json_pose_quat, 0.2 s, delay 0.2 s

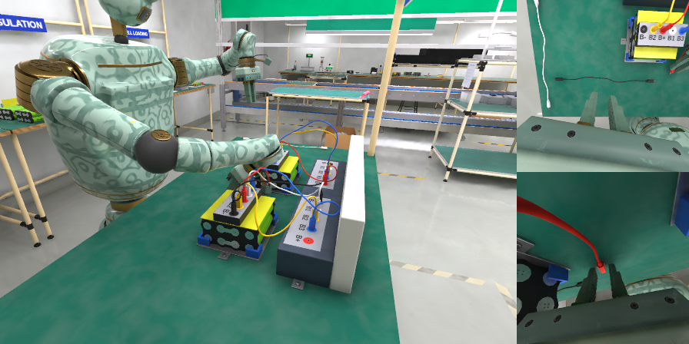R 426 25 22, -60 22 -77, -35 -94 0, 22. L 369 343 251, 14 -3 -99, -20 -98 0, 20. Base. Camera 752 -695 431, -29 86 -41, 95 32 1
{"right": {"position": [0.426, 0.025, 0.022], "rotation": [0.060, -0.925, 0.166, 0.335], "gripper": 0.022}, "left": {"position": [0.369, 0.343, 0.251], "rotation": [0.009, 0.992, -0.101, 0.073], "gripper": 0.020}, "base": [0.000, 0.000, 0.000]}

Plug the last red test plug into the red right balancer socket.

{"right": {"position": [0.426, 0.025, 0.011], "rotation": [0.061, -0.925, 0.169, 0.334]}}
